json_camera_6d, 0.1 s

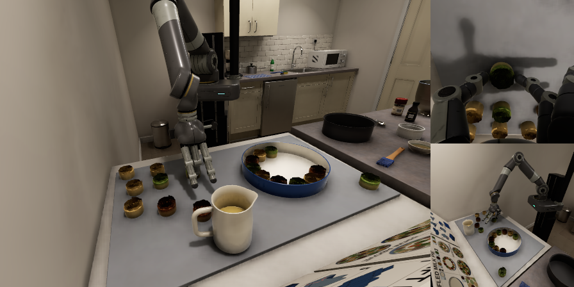R -80 82 722, 5 91 41, 38 36 -85, 50, tips 0 -38 176, 30 121 160, 0 36 178, -30 123 159. Base. Camera 435, -4 -90 -43
{"arm": {"position": [-0.080, 0.082, 0.722], "rotation": [0.922, -0.195, 0.333, 0.383, 0.359, -0.851], "gripper": 0.050, "thumb": [0.000, -0.038, 0.176], "index": [0.030, 0.121, 0.160], "middle": [0.000, 0.036, 0.178], "ring": [-0.030, 0.123, 0.159]}, "base": [0.000, 0.000, 0.000]}

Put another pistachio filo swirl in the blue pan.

{"arm": {"position": [-0.080, 0.080, 0.723], "rotation": [0.923, -0.194, 0.333, 0.382, 0.358, -0.852], "gripper": 0.035, "thumb": [0.000, -0.035, 0.176], "index": [0.030, 0.124, 0.158], "middle": [0.000, 0.033, 0.178], "ring": [-0.030, 0.124, 0.158]}, "base": [0.000, 0.000, 0.000]}
